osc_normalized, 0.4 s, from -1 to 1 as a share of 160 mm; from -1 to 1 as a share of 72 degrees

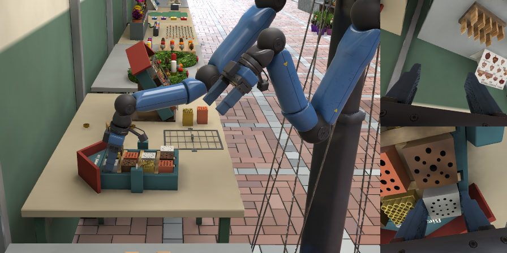R 683 -296 81, 22 -14 -97, 53 85 0, 54. L 555 132 405, 69 -12 -71, 17 99 0, 72. Base. Camera 1244 1083 797, -50 -78 -36, -85 53 2

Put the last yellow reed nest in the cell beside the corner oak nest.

[-0.064, -0.043, 0.278, 0.000, 0.000, 0.000, -0.49, 0.000, 0.000, 0.000, 0.000, 0.000, 0.000, -0.53, 0.000, 0.000, 0.000]
